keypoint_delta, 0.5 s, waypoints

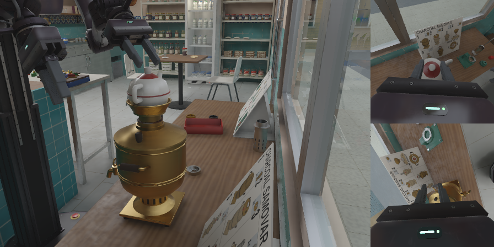R -253 140 552, 39 87 -31, -68 50 54, 28. L -94 91 699, 52 66 -55, -73 0 -69, 42. Base. Camera 522, 0 34 94, 100 0 0

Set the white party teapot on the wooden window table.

R500500501 L500512500500500501500501501
